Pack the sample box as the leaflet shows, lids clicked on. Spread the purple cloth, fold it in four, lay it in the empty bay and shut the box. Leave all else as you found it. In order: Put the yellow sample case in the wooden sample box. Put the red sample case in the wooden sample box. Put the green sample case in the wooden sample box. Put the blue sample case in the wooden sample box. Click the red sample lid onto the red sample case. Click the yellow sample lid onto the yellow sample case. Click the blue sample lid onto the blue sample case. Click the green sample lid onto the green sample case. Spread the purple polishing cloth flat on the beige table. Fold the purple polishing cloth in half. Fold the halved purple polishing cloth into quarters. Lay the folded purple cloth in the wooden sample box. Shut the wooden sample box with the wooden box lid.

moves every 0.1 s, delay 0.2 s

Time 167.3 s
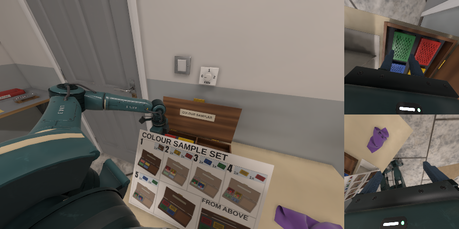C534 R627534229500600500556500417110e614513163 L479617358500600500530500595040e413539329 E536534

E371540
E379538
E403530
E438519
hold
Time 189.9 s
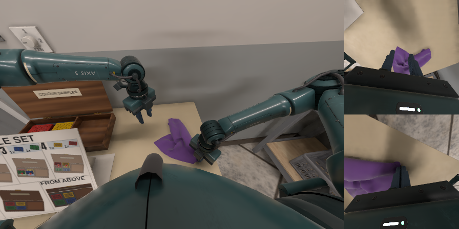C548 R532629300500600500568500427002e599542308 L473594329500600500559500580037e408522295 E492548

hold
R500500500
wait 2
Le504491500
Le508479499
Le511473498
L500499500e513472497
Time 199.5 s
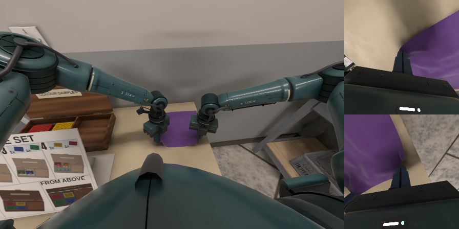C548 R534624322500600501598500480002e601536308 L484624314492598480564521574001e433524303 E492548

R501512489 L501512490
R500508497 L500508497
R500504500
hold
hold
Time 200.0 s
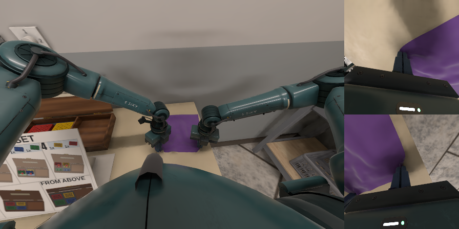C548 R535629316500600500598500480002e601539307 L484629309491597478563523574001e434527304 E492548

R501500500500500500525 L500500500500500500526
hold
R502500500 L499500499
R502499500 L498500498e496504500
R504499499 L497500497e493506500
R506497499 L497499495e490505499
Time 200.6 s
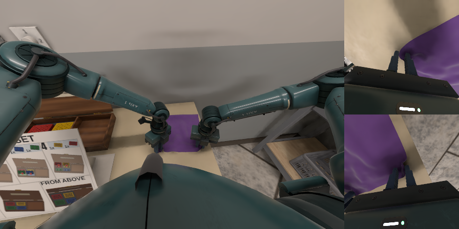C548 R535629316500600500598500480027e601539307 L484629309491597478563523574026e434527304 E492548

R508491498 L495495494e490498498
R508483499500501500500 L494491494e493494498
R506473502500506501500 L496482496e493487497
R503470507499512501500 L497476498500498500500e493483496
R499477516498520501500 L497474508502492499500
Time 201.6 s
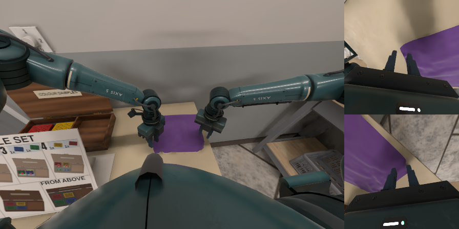C548 R538614325497600498581501442027e606534304 L480615314498598482546517587027e423519300 E492548

R497496523498527502500e494497505 L496496528506480497500e495496497
R496496523498527502500 L496495528506479498500
R496496524499527502500 L496495527506479498500
R497497522499526501500 L496496526505480498500
R497497519499522501500 L496497523505483498500
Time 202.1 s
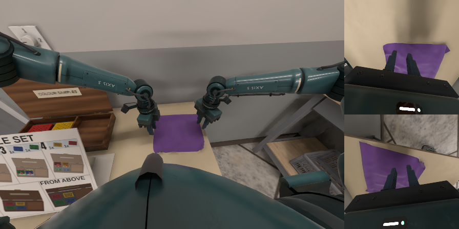C548 R536612338492600497543501410027e603533306 L478612329507600493510506599027e420517299 E492548

R498497515499517501500 L497497518504487498500
R499499509499509501500 L498499510502493499500
R500501503500503500500
R500502500 L501502500
hold
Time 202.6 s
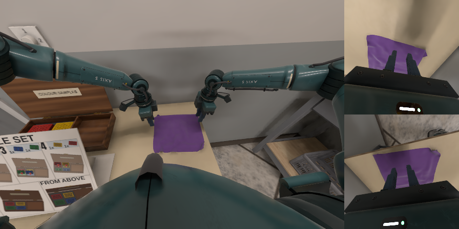C548 R535611345489599498513500401027e601533307 L476611338510599501487500599027e420517299 E492548

R500501500 L500501500
hold
hold
hold
R498503490500496500500 L502503491500495501500e500499500
R496506478500491500500 L505506482499491503500e502500501
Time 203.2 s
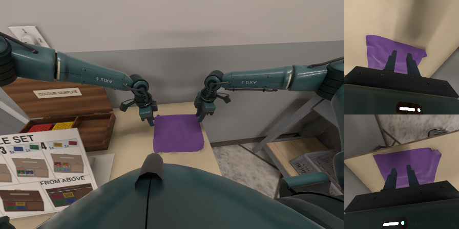C548 R535611345490599499513500401027e601534307 L476612338510599501487500599027e420517299 E492548

R494508468500487500500 L508509474498488505500e506500502
R493510462500484500500 L510510469498485506500e508502503
R492511459500483501500 L510511466498483506500e513501504
R492512459500483500500 L510511466497483506500
R493514463499485500500 L509514468497485506500
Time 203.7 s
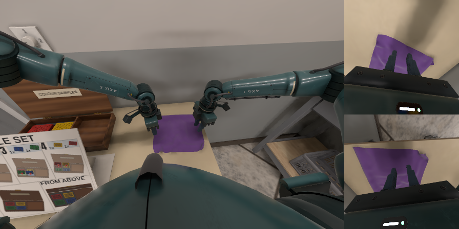C548 R532616329490599497537501407027e603535306 L480616324502600500464501593027e423517300 E492548

R494517469499487500500 L508517471498487505500
R497520481500492500500 L505521482499491503500e512512505
R499522492500496500500e495508503 L502522492499495502500e502522505
R500519499 L501519499e499520504
R500514500 L500515500
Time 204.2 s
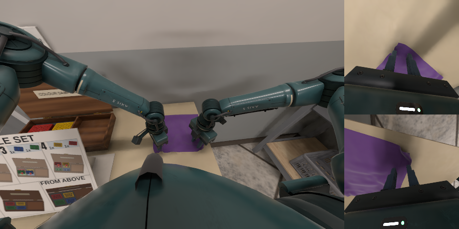C548 R529626316491599495554500416027e601539307 L484626312494600496446500584027e431522303 E492548

R500508500 L500510500
R500505500 L500505500
L500502501
hold
L500501500500500500497
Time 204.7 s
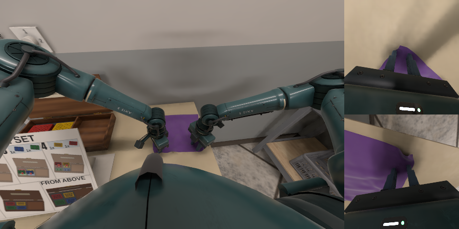C547 R529629316491599495554500416027e600541308 L484631312494600496446500584028e431526304 E492548

L500501500500500500490
hold
L499501501500500500510
hold
L500501500
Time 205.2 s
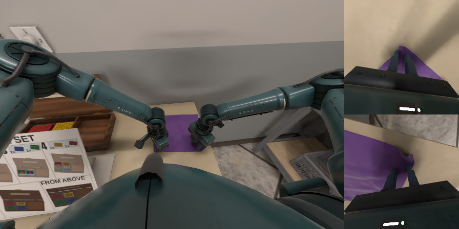C547 R529629316491599495554500416027e600541308 L484630312494600496446500584022e431526304 E492548

hold
hold
R500503498 L500501497
R501502495 L500502494e496506500
R501502490 L500502490e493510500
R501502486 L500502485e496507500
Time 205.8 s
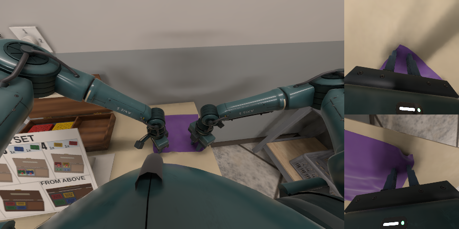C548 R529629315491599495554500416027e600541308 L484630311494600496446500584027e430527303 E492548

R501502483 L501502481e499501500
R502502482 L501502479
R502502481 L501502479
R502502481 L501502479
R502502481 L501502479
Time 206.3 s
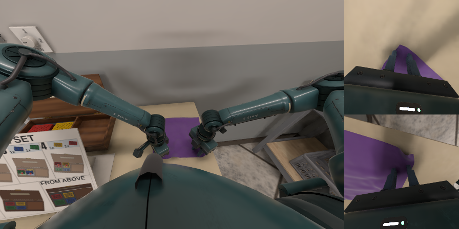C548 R530629307491600495554500416027e602542307 L485630302495600497446500584027e429527303 E492548

R501502481 L500502479
R501502483 L500502481
R502501486 L500502485
R502501491 L500502489
R501502494 L500502492
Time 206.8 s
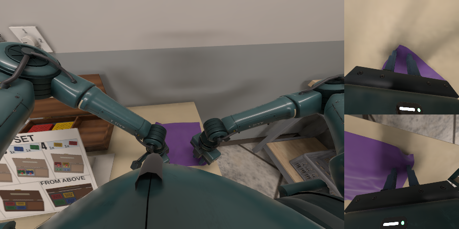C548 R530629298491599495554500416027e603543305 L485630293495600497446500584027e431527304 E492548

hold
hold
hold
R500497499499500500511 L499494499500500501511
R501492499 L499485498500502500500
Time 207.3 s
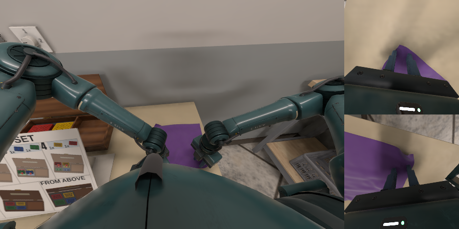C548 R530629297491599495554500416027e603544305 L485630291495600497446500584027e431527304 E492548

R502486500500498500500e503488499 L496473498500509499500
R504483500501495500500 L493466497501518497500
R510483500502490499500 L491466495501525496500e483470488
R516485500502487498500 L492471495501529497500
R520488500502484498500 L495482497501531498500
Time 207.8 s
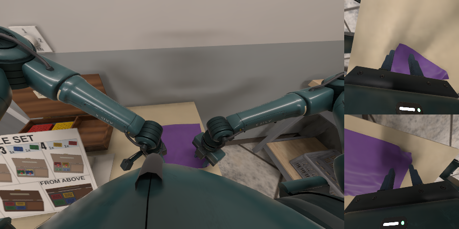C548 R533622297492600495561501420038e606538304 L483616289498600499467501594038e425516300 E492548

R521489501503482498500 L499492499500532499500
R521489501503482498500 L503498500500532500500
R520489500502482498500 L505500501500532500500
R515489499502482498500 L506501501500532500500e507499502
R507490499502482498500e506500494 L506502501500532500500e508498502
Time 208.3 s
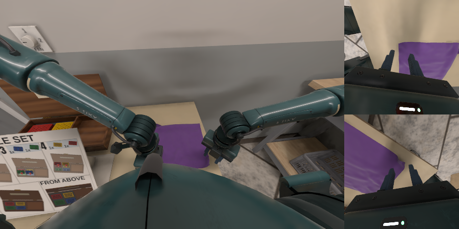C548 R543616297497600498582501443038e615533295 L483611289500600500525500597038e422512298 E492548

R493493498502484498500e493502508 L505502501500532500500e506500502
R482497497501487499500 L504502501500531500500e504501502
R479498497500490499500 L504502500500526500500e504501502
R483499498500493500500 L503502500500520500500e504501501
R490501499 L502501500500512500500
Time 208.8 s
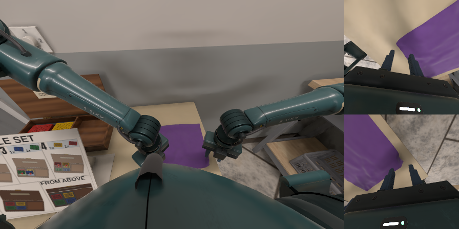C548 R540613296500600500595500468038e610533300 L485613289500600500572500569038e426512299 E492548

L501501500
R499502500 L500502500
hold
hold
hold
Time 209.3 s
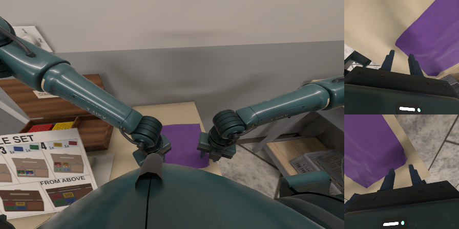C548 R537613295500600500595500470038e608533302 L486613289500600500579500561038e427513299 E492548

R503508501500500500496 L498508500500500500496
R505517502 L496517499
R505524503 L494525499
R505526503 L493528500
R504524502 L495526500
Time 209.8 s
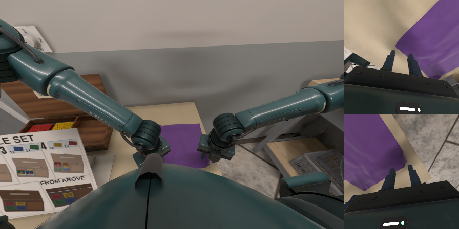C548 R538619296500600500595500470034e608537302 L484619289500600500579500561034e427517301 E492548

R502519501 L498521500
R500514500 L500515500
R500510500 L500511500
R500507500 L500507500
R500504500 L500504500
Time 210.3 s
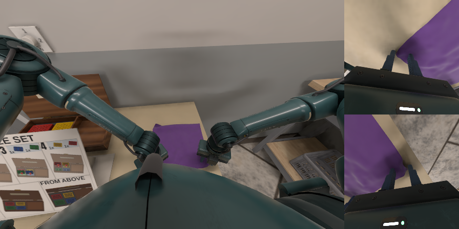C548 R539629297500600500595500470034e607542302 L483630289500600500579500561034e428525303 E492548

L500502500
hold
hold
R496502499500500500466 L504502501500500500466
R493503498 L507502501
R492503498 L508502501
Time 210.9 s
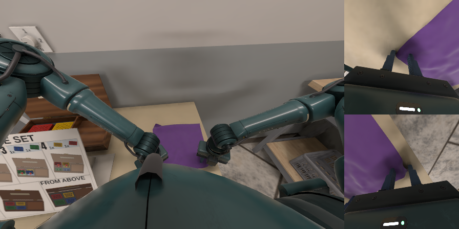C547 R539630297499600501595501470029e607542303 L483630289500600501579499561032e428526303 E492548

R494503498499500499500 L506502500
R497503499 L504502500
R498503499 L502502500e505498501
L502502500
hold
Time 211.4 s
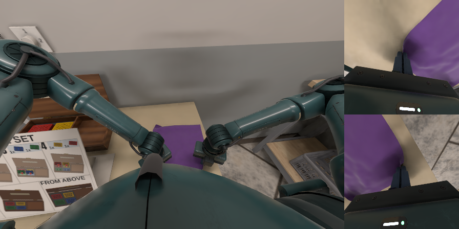C548 R536630297500600501595500470002e603543306 L486630289500600501579500561002e431526304 E492548

hold
hold
R500494502 L500494502
R499485504 L499485504
R498474506e503483499 L499474506
R498468507e504478499 L499468508
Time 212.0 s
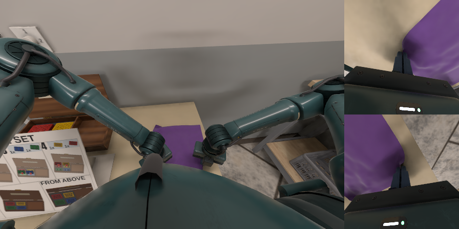C548 R535628297500600500596500470002e604542305 L487629290500600501579500561002e431523303 E492548

R498462512 L497463513
R497459517 L497459517
R495455523 L495455523
R494453528 L494453527
R493452530e497474498 L494451530
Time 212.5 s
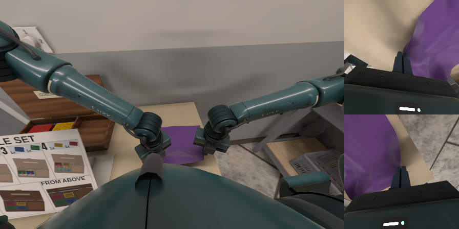C548 R534609303500600500595500470002e606530303 L485610296500600500579500561002e422511297 E492548

R493453531e495476499 L494452530
R494456533e494480500 L494456532
R494461535 L494461535
R494467538 L495467538
R494472541 L494471540e504496500
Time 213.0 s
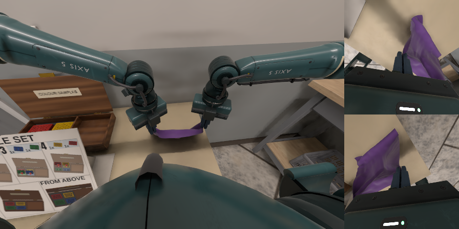C548 R531584320500600500595500470002e603518303 L482585313500600500579500561002e415502291 E492548

R494475542501500500500 L495474541e508497502
R495476542 L495476542e510500504
R495478541 L494479541e512503506
R495482540 L494481540e514504507
R495486539 L495485538e516505508
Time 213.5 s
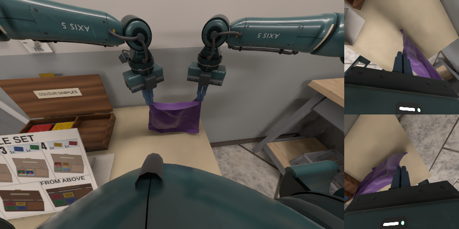C548 R528569341500600499595500470002e594514308 L479570335500600500579500561002e419502293 E492548

R495490537 L495490537e518507509
R495494536 L495494535
R495496535 L495495535
R495496534 L496496534
R496497532501500500500 L496497532
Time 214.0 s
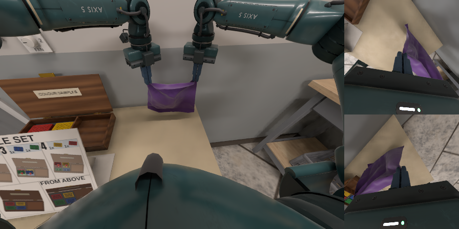C548 R525563361500600499595500470002e581513314 L476564354500600500579500561002e429507298 E492548

R498503521 L497503521
R499509508 L499509508
R501514491 L501514492
R503517478 L502517479
R504519470e527501492 L504519470
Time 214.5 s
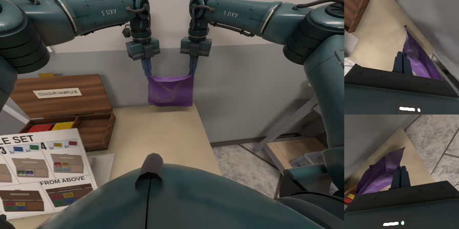C548 R524564371500600500596500470002e575516316 L475565365500600500579500561002e435511300 E492548

R505520466 L505520466
R505522463 L505522464
R505525462 L505524463e482495493
R505527462 L505527462
R506529461 L505529461
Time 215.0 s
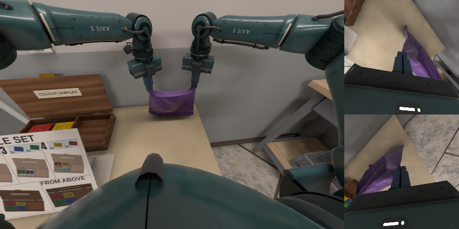C548 R526575354500600501596500470002e589518312 L477576348500600501579500561002e422509297 E492548

R506531461 L505532462
R505534462 L505534463
R505536463e511510495 L505536463
R505536463 L505536463
R505535464 L505536464e504506504
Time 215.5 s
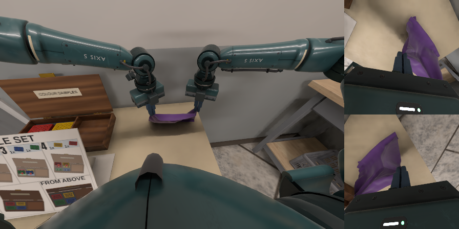C548 R529592334500600501595500470002e598524308 L480593328500600501579500561002e417511296 E492548

R505534464 L505535465e508506505
R505534464499500500500 L505534465
R505533464 L505533465
R505531465 L505531465
R505528466 L504529466
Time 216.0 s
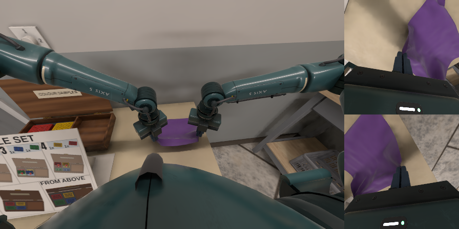C548 R531611315500600500595500470002e602532307 L483612309500600500579500561002e422515299 E492548

R504523468 L504524469
R504519471 L504519471
R503517476 L503517476
R502515481 L502515482
R501511489e498505502 L501512489
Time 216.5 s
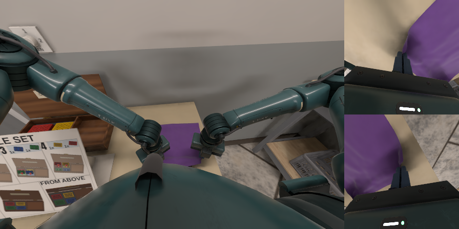C548 R534624298500600500595500470002e602540306 L485625292500600501579500561002e428523302 E492548

R501508495 L501508495
hold
L500501500
hold
hold
